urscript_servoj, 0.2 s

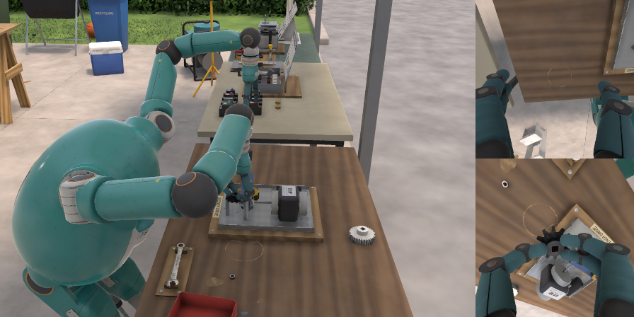R joints 130 50 -67 108 113 -97 -51, 408 -18 157, -6 5 -100, -77 63 7, 17, tips 0 -19 129, 12 15 131, -12 16 131. L joints 72 134 -33 99 -53 99 -85, 349 499 237, 0 0 -100, 0 -100 0, 126, tips 0 75 145, 12 -74 147, -12 -74 147. Torso joints 352. Base. Camera 651 -1141 829, -19 88 -44, 98 21 0
servoj([2.2649, 0.8716, -1.1639, 1.8777, 1.9748, -1.6857, -0.8872]) # right
rq_move(221) # right
set_thumb([0.000, -0.019, 0.129]) # right
set_index([0.012, 0.015, 0.131]) # right
set_middle([-0.012, 0.016, 0.131]) # right
servoj([1.2617, 2.3446, -0.5782, 1.7356, -0.9270, 1.7302, -1.4819]) # left
rq_move(0) # left
set_thumb([0.000, 0.075, 0.145]) # left
set_index([0.012, -0.074, 0.147]) # left
set_middle([-0.012, -0.074, 0.147]) # left
set_torso([0.352])
set_base([0.000, 0.000, 0.0000])

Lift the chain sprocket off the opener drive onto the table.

servoj([2.2183, 0.9862, -1.1836, 1.9827, 1.9580, -1.6398, -0.6673]) # right
rq_move(252) # right
set_thumb([0.000, -0.009, 0.124]) # right
set_index([0.012, 0.007, 0.126]) # right
set_middle([-0.012, 0.007, 0.126]) # right
servoj([1.2607, 2.3442, -0.5772, 1.7351, -0.9280, 1.7310, -1.4820]) # left
set_base([0.000, 0.000, -0.0002])
